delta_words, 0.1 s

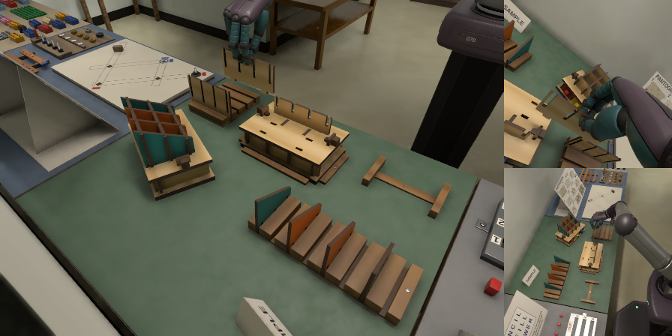R -17 302 662, -12 98 -13, -63 -17 -76, 2, tips 15 39 124, 24 56 125, 6 55 125, -10 42 57, -22 41 52. Base. Camera 1277, -2 69 72, 100 2 0

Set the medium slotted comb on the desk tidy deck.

R right 54 down 20 near 62 tipaway 6 ccw 1 tipright 6 close 2t501514495i499494498m500494497r500500500l501499501 B500500500
